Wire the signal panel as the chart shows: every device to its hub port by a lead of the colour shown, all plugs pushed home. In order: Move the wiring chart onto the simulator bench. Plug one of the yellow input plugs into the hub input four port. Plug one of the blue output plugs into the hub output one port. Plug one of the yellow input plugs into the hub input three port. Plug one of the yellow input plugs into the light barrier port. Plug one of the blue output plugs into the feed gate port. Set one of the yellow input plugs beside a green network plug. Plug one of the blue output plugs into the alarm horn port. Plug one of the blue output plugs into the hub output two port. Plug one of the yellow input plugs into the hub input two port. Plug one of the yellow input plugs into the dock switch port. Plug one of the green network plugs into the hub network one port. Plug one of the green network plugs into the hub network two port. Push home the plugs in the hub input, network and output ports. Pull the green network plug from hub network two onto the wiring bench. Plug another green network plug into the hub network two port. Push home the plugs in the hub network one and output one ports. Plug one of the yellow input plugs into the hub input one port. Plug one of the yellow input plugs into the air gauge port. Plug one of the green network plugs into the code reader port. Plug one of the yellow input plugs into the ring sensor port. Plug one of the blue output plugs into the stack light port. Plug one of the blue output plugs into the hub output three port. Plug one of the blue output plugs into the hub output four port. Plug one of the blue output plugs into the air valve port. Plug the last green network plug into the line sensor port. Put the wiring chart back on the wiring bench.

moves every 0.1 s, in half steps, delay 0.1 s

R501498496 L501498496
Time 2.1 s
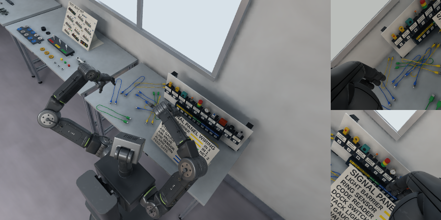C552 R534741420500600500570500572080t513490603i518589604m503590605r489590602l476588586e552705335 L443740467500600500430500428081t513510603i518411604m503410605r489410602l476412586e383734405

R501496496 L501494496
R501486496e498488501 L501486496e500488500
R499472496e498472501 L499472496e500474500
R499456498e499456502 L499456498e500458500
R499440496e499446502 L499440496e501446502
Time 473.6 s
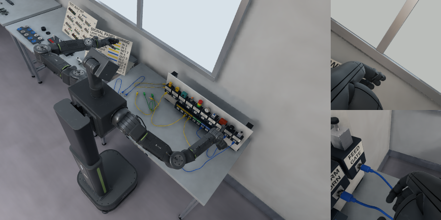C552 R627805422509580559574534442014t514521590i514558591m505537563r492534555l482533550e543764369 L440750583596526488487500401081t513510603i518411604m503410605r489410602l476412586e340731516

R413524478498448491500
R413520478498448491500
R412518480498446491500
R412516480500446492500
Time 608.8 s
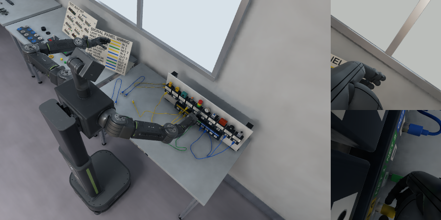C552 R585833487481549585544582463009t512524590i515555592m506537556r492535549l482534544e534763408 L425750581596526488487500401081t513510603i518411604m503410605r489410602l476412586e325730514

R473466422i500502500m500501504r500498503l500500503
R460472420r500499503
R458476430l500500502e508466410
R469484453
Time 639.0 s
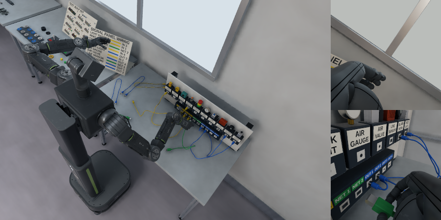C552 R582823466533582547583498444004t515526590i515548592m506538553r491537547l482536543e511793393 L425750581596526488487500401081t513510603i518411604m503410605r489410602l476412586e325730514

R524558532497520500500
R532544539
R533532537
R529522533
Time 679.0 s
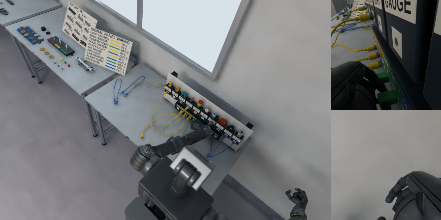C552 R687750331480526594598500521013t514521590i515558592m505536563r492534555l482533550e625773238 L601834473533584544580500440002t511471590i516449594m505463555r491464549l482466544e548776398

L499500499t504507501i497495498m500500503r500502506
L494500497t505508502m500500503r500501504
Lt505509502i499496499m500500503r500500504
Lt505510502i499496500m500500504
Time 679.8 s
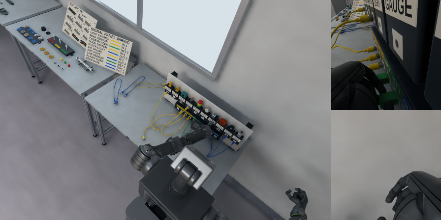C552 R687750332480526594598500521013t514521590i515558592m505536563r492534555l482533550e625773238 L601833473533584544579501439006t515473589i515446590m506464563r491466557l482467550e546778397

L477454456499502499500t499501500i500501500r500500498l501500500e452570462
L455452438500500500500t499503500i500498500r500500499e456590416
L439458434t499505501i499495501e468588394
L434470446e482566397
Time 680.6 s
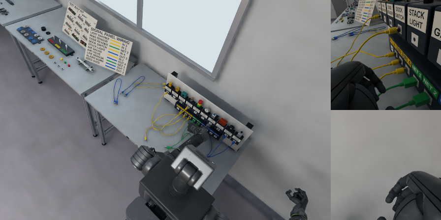C552 R687750332480526594598500521013t514521590i515558592m505536563r492534555l482533550e625773238 L592824462533584544579500439014t514479590i514442592m506464562r492467555l482467549e537795380

hold
hold
hold
hold
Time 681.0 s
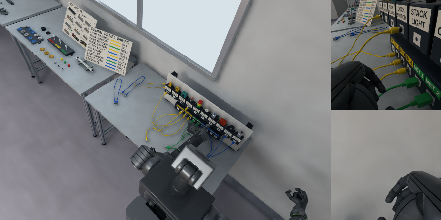C552 R687750332480526594598500521013t514521590i515558592m505536563r492534555l482533550e625773238 L592824461533584544579501439014t514479590i514442592m506464562r492467555l482467549e537796379

hold
hold
hold
hold
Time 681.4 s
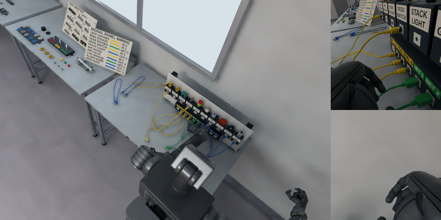C552 R688750332480526594598500521013t514521590i515558592m505536563r492534555l482533550e625773238 L592824461533584544579501439014t514479590i514442592m506464562r492467555l482467549e537796379

hold
hold
hold
hold
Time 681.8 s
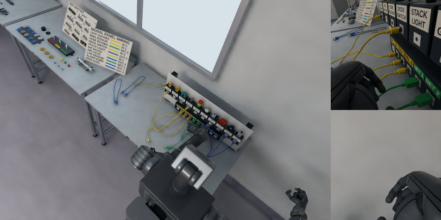C552 R688750332480526594598500521013t514521590i515558592m505536563r492534555l482533550e625773238 L592824461533584544579501439014t514479590i514442592m506464562r492467555l482467549e537796379

hold
hold
hold
hold
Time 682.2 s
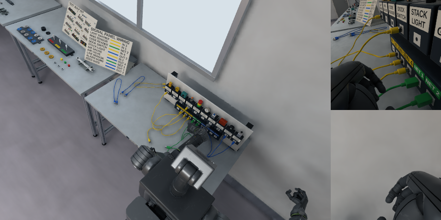C552 R688750332480526594598500521013t514521590i515558592m505536563r492534555l482533550e625773238 L592824461533584544579501439014t514479590i514442592m506464562r492467555l482467549e537796379

hold
hold
hold
hold
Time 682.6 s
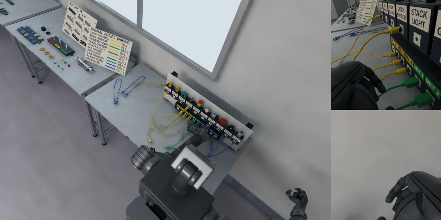C552 R688750332480526594598500521013t514521590i515558592m505536563r492534555l482533550e625773238 L592824461533584544579501439014t514479590i514442592m506464562r492467555l482467549e537796379

hold
hold
hold
hold
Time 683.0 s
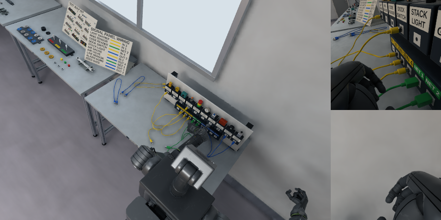C552 R688750332480526594598500521013t514521590i515558592m505536563r492534555l482533550e625773238 L592824461533584544579501439014t514479590i514442592m506464562r492467555l482467549e537796379

hold
hold
hold
hold
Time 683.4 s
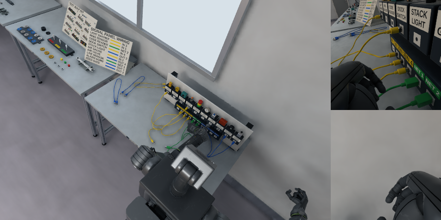C552 R688750332480526594598500521013t514521590i515558592m505536563r492534555l482533550e625773238 L592824461533584544579501439014t514479590i514442592m506464562r492467555l482467549e537796379

hold
hold
hold
hold
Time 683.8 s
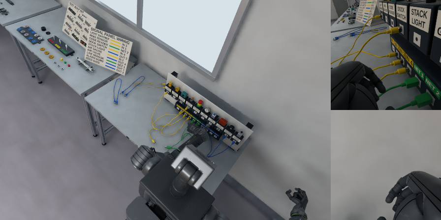C552 R688750332480526594598500521013t514521590i515558592m505536563r492534555l482533550e625773238 L592824461533584544579501439014t514479590i514442592m506464562r492467555l482467549e537796379

hold
hold
hold
hold
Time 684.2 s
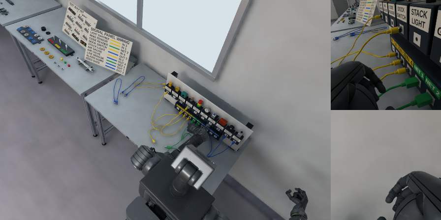C552 R688750332480526594598500521013t514521590i515558592m505536563r492534555l482533550e625773238 L592824461533584544579501439014t514479590i514442592m506464562r492467555l482467549e537796379

hold
hold
hold
hold
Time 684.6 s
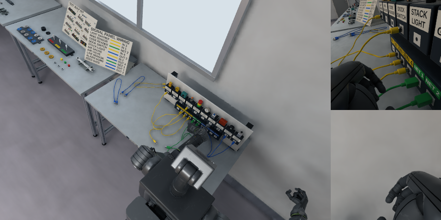C552 R688750332480526594598500521013t514521590i515558592m505536563r492534555l482533550e625773238 L592824461533584544579501439014t514479590i514442592m506464562r492467555l482467549e537796379

hold
hold
hold
hold
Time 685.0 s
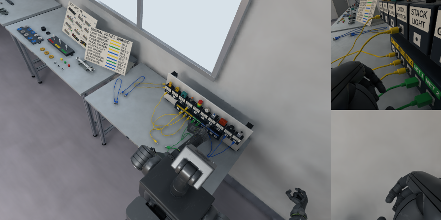C552 R688750332480526594598500521013t514521590i515558592m505536563r492534555l482533550e625773238 L592824461533584544579501439014t514479590i514442592m506464562r492467555l482467549e537796379

hold
hold
hold
hold
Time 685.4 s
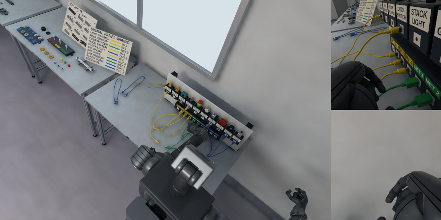C552 R688750332480526594598500521013t514521590i515558592m505536563r492534555l482533550e625773238 L592824461533584544579501439014t514479590i514442592m506464562r492467555l482467549e537796379

hold
hold
hold
hold
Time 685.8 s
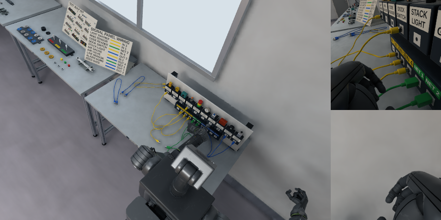C552 R688750332480526594598500521013t514521590i515558592m505536563r492534555l482533550e625773238 L592824461533584544579501439014t514479590i514442592m506464562r492467555l482467549e537796379

hold
hold
hold
hold
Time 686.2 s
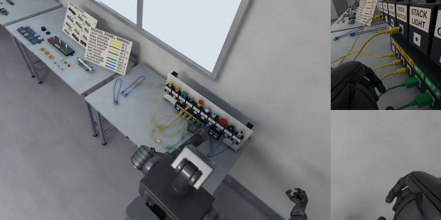C552 R688750332480526594598500521013t514521590i515558592m505536563r492534555l482533550e625773238 L592824461533584544579501439014t514479590i514442592m506464562r492467555l482467549e537796379

hold
hold
hold
hold
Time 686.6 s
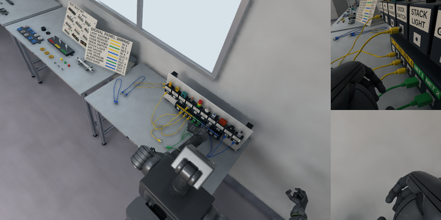C552 R688750332480526594598500521013t514521590i515558592m505536563r492534555l482533550e625773238 L592824461533584544579501439014t514479590i514442592m506464562r492467555l482467549e537796379

hold
hold
hold
hold
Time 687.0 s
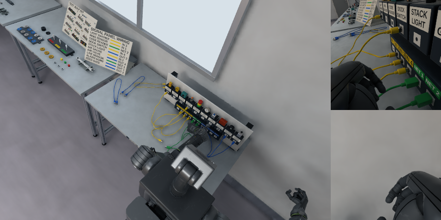C552 R688750332480526594598500521013t514521590i515558592m505536563r492534555l482533550e625773238 L592824461533584544579501439014t514479590i514442592m506464562r492467555l482467549e537796379

hold
hold
hold
hold
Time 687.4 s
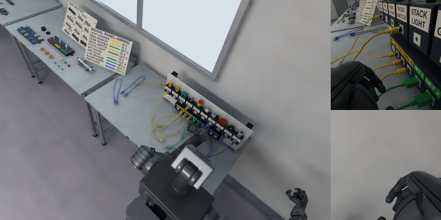C552 R688750332480526594598500521013t514521590i515558592m505536563r492534555l482533550e625773238 L592824461533584544579501439014t514479590i514442592m506464562r492467555l482467549e537796379

hold
hold
hold
hold
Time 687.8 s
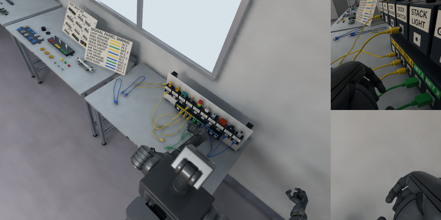C552 R688750332480526594598500521013t514521590i515558592m505536563r492534555l482533550e625773238 L592824461533584544579501439014t514479590i514442592m506464562r492467555l482467549e537796379

hold
hold
hold
hold
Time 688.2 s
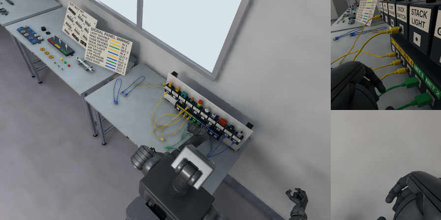C552 R688750332480526594598500521013t514521590i515558592m505536563r492534555l482533550e625773238 L592824461533584544579501439014t514479590i514442592m506464562r492467555l482467549e537796379

hold
hold
hold
hold
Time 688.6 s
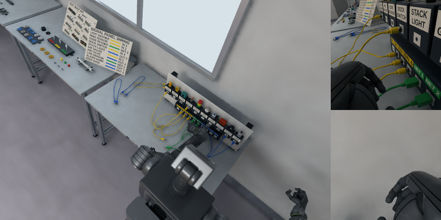C552 R688750332480526594598500521013t514521590i515558592m505536563r492534555l482533550e625773238 L592824461533584544579501439014t514479590i514442592m506464562r492467555l482467549e537796379

hold
hold
hold
hold
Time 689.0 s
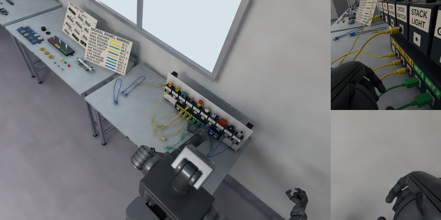C552 R688750332480526594598500521013t514521590i515558592m505536563r492534555l482533550e625773238 L592824461533584544579501439014t514479590i514442592m506464562r492467555l482467549e537796379

hold
hold
hold
hold
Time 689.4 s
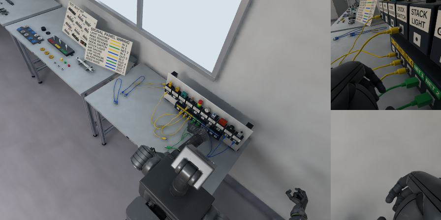C552 R688750332480526594598500521013t514521590i515558592m505536563r492534555l482533550e625773238 L592824461533584544579501439014t514479590i514442592m506464562r492467555l482467549e537796379

hold
hold
hold
hold
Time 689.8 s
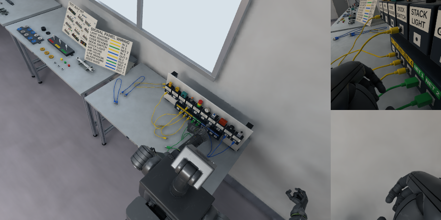C552 R688750332480526594598500521013t514521590i515558592m505536563r492534555l482533550e625773238 L592824461533584544579501439014t514479590i514442592m506464562r492467555l482467549e537796379

hold
hold
hold
hold
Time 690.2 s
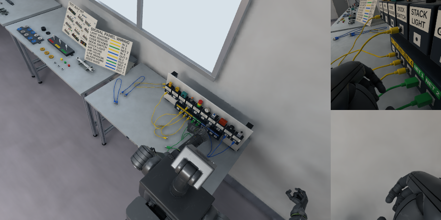C552 R688750332480526594598500521013t514521590i515558592m505536563r492534555l482533550e625773238 L592824461533584544579501439014t514479590i514442592m506464562r492467555l482467549e537796379

L480502526499502496500t500497500i500504500e482500525
L465506551499504493500t501495498i501505498e461502546
L451508574498508489500t500498500i500502500e451500559
L445510582496508487500t500497499i500504499e451498559
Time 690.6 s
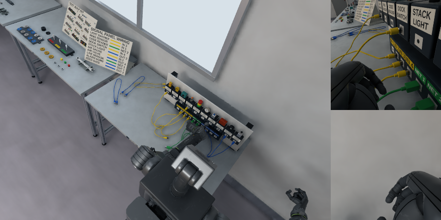C552 R688750331480526594598500521013t514521590i515558592m505536563r492534555l482533550e625773238 L589825465535583543579499439008t515476590i515446591m506464562r492467555l482467549e535796382

L447510584496510487500t501490497i502510496m500500498r500500498l500500499e452492557
L452512581496508487500t500501500i500501500m499500500r500499500l500501501e459488553
L470514565499506490500t500503502i499496502m500500501e477484543
L487516545i499494503r500500501
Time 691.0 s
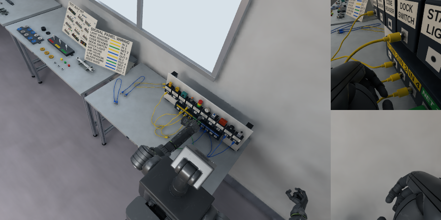C552 R687750332480526594598500521013t514521590i515558592m505536563r492534555l482533550e625773238 L582827478542582540576493435002t515472589i515450590m505464561r492466555l482467550e528795391

L496510525t500502501
L499506511
hold
L499500501
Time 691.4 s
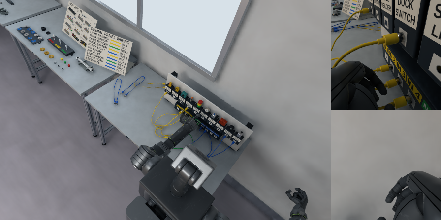C552 R688750332480526594598500521013t514521590i515558592m505536563r492534555l482533550e625773238 L582829482544581540575491434008t515475591i515446592m506464562r492466556l482468550e527793394

hold
hold
hold
L500508500
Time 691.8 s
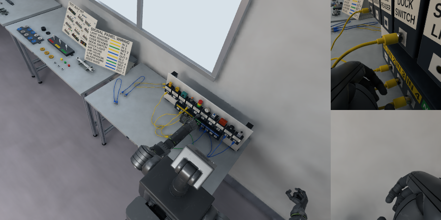C552 R687750332480526594598500521013t514521590i515558592m505536563r492534555l482533550e625773238 L582829482544581540575491434008t515475591i515446592m506464562r492466556l482468550e527793395

L501518501
L504526502
L503528500
L501520501
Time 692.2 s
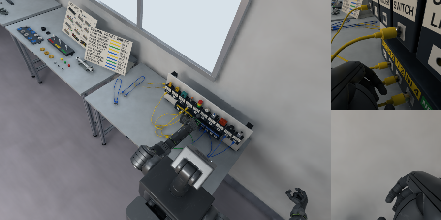C552 R687750332480526594598500521013t514521590i515558592m505536563r492534555l482533550e625773238 L583832483544581540575491434008t515475591i515446592m506464562r492466556l482468550e528792395

hold
L497504500
Lt500497500i500503500
Lt500495500i500505500
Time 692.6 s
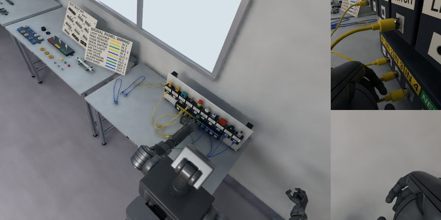C552 R688750332480526594598500521013t514521590i515558592m505536563r492534555l482533550e625773238 L583834483544581540575491434008t515475591i515446592m506464562r492466556l482468550e529792395

hold
Li501505500
Li501505500
Lt500498500i501505500
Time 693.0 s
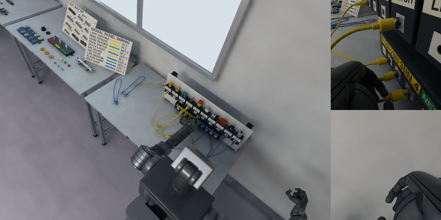C552 R688750332480526594598500521013t514521590i515558592m505536563r492534555l482533550e625773238 L583834483544581540575491434000t515471591i515451592m506464562r492466556l482468550e529792395

Lt500497500i500500499
Lt500499499i500503498
Lt501495496i501506496m500500498r500500498l500500498
Lt501492494i502510494m500500497l501500498
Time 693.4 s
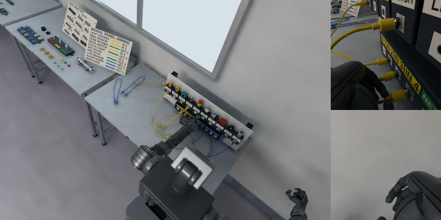C552 R688750332480526594598500521013t514521590i515558592m505536563r492534555l482533550e625773238 L583834483544581540575491434000t515470591i515453592m506464562r492466556l482468550e529792395

Lt501490495i502510494r500500497l501500498
Lt501491496m500500497l501500498
Lr500500498
Lm500500497r500500498l500500498
